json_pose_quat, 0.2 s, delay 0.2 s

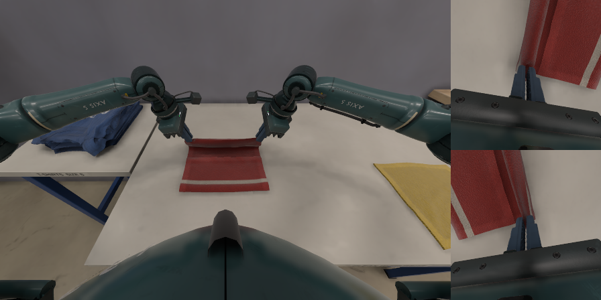R 501 -118 912, 21 24 -95, 98 0 21, 5. L 500 127 910, 20 -24 -95, -98 0 -21, 5. Base. Head 0 46. Camera 110 0 1248, 70 0 -72, 0 -100 0
{"right": {"position": [0.501, -0.118, 0.912], "rotation": [0.010, -0.688, -0.708, -0.162], "gripper": 0.005}, "left": {"position": [0.500, 0.127, 0.910], "rotation": [0.011, 0.687, -0.709, 0.159], "gripper": 0.005}, "base": [0.000, 0.000, 0.000], "head": [0.001, 0.799]}

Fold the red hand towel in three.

{"right": {"position": [0.447, -0.119, 0.908], "rotation": [-0.031, -0.677, -0.707, -0.202], "gripper": 0.006}, "left": {"position": [0.447, 0.127, 0.907], "rotation": [-0.031, 0.675, -0.710, 0.199], "gripper": 0.006}, "head": [-0.001, 0.798]}
